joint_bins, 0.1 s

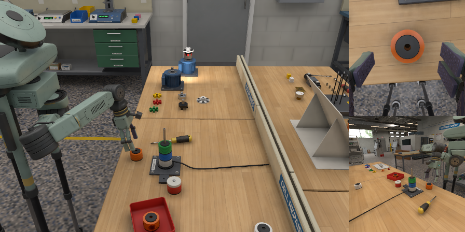R joints 78 104 -68 140 -77 88 69, 564 -24 85, 23 -2 -97, -7 -100 0, 86. Torso joints 573. Base. Camera 838 -1132 848, -7 87 -49, 100 7 -2

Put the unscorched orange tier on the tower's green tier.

128 127 124 129 124 126 128 182 128 128 128 128
